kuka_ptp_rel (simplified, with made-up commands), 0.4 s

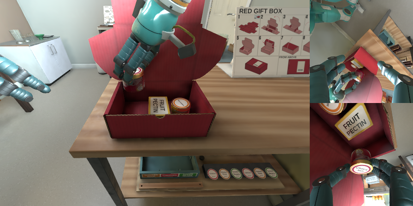R joints 84 45 -76 106 71 -55 -64, 480 23 138, 29 43 -85, -84 54 -1, 45, tips 0 -33 145, 12 28 147, -12 31 147. L joints 43 70 -34 107 -71 71 75, 407 197 144, -3 -64 -77, 78 47 -42, 76, tips 0 47 146, 12 -46 146, -12 -47 146. Torso joints 486. Base. Head -4 37. Camera 195 -6 257, 80 -6 -60, -7 -100 0

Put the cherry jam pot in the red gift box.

R: PTP_REL {A1 -1.41, A2 -1.92, A3 -1.19, A4 -1.70, A5 -3.14, A6 0.44, A7 2.03}
R: GRIP(30.9)
L: PTP_REL {A1 0.02, A2 -0.02, A3 -0.01, A4 -0.05, A5 0.00, A6 0.02, A7 -0.02}
L: GRIP(76.2)
